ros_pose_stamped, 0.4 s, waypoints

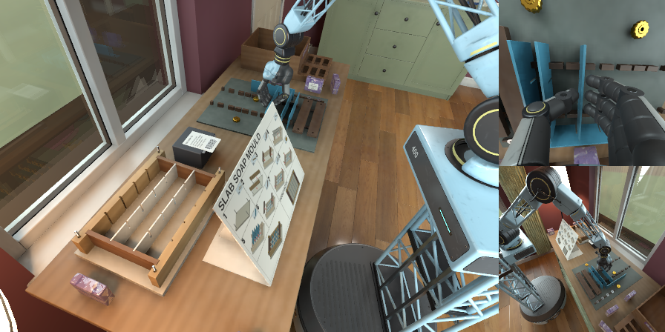R 543 -540 73, 10 -3 -99, 97 -21 11, 9, tips 0 -17 176, 30 15 178, 0 15 178, -30 15 178. Base. Camera 549 500 726, 4 -70 -72, -99 -12 6
pose: {position: {x: 0.5430, y: -0.5396, z: 0.0729}, orientation: {x: 0.776, y: 0.629, z: 0.032, w: 0.044}}
gripper: {position: 0.0092}
thumb: {thumb_x: 0.0000, thumb_y: -0.0174, thumb_z: 0.1761}
index: {index_x: 0.0303, index_y: 0.0151, index_z: 0.1777}
middle: {middle_x: 0.0000, middle_y: 0.0151, middle_z: 0.1781}
ring: {ring_x: -0.0303, ring_y: 0.0155, ring_z: 0.1783}
base: {forward: 0.0000, left: 0.0000, turn_left: 0.000}

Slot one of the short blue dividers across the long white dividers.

pose: {position: {x: 0.5429, y: -0.5396, z: 0.0729}, orientation: {x: 0.776, y: 0.629, z: 0.032, w: 0.044}}
gripper: {position: 0.0000}
thumb: {thumb_x: 0.0000, thumb_y: -0.0114, thumb_z: 0.1761}
index: {index_x: 0.0303, index_y: 0.0116, index_z: 0.1777}
middle: {middle_x: 0.0000, middle_y: 0.0099, middle_z: 0.1781}
ring: {ring_x: -0.0303, ring_y: 0.0095, ring_z: 0.1783}
